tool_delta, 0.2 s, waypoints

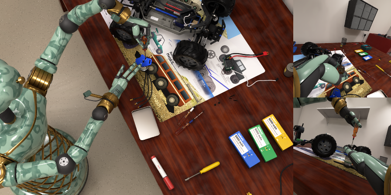R -128 1668 731, 1 69 73, 76 -48 44, 25, tips 46 87 63, 22 120 81, 3 129 85. L -32 1483 767, 18 60 -78, -94 -14 -32, 0, tips 13 -35 103, 15 -42 104, 6 -39 51. Camera 2443, -2 93 36, 100 2 0

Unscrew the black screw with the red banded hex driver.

R500500501501500500498t500500500i500500500m498497504 L498497502514503488500t505469481i505525484m500501502
